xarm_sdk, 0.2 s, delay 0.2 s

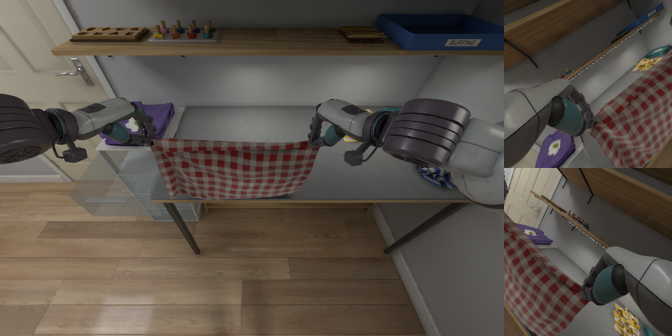R 572 -172 1142, 36 13 -92, 87 31 39, 0, tips 21 49 154, 30 60 154, 11 62 155. L 575 289 1143, 35 -14 -93, -87 32 -38, 0, tips 25 -57 152, 30 -75 153, 6 -65 155. Base. Head 0 49. Camera 162 0 1494, 66 0 -75, 0 -100 0
right.set_servo_cartesian([572.0, -172.2, 1142.4, 157.3, -0.1, 109.8])
right.set_gripper_position(0)
right.move_thumb(21.3, 49.0, 154.1)
right.move_index(29.8, 59.5, 153.9)
right.move_middle(10.8, 61.9, 155.0)
left.set_servo_cartesian([575.2, 289.0, 1143.0, -157.8, -0.4, -110.5])
left.set_gripper_position(0)
left.move_thumb(24.9, -56.7, 151.6)
left.move_index(30.2, -74.9, 153.1)
left.move_middle(6.1, -64.8, 154.5)
base.move(0.0, 0.0, 0.0)
head.move(0.0, 48.8)

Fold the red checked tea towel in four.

right.set_servo_cartesian([571.9, -172.2, 1142.4, 157.3, 0.0, 109.8])
right.move_thumb(26.8, 89.5, 134.5)
right.move_index(28.1, 36.5, 142.1)
right.move_middle(7.1, 48.1, 147.4)
left.set_servo_cartesian([575.2, 289.0, 1143.1, -157.8, -0.4, -110.5])
left.move_thumb(26.3, -87.8, 135.0)
left.move_index(29.5, -56.6, 145.9)
left.move_middle(6.6, -52.7, 148.1)
base.move(0.0, -0.1, 0.0)
head.move(-0.2, 48.8)
